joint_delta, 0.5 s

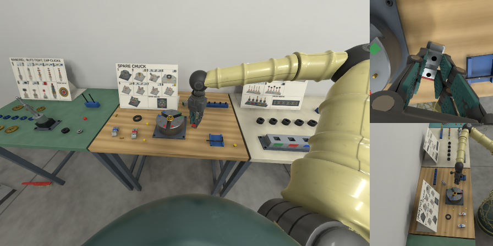R joints 122 53 59 126 -77 -76 109, 593 -209 951, 1 0 -100, -69 -72 -1, 22. Torso joints 574. Base. Head -15 45. Camera 129 -22 1425, 68 -18 -71, -26 -97 0

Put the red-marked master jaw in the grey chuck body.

R512411570505563489448489 B500500500 E501500
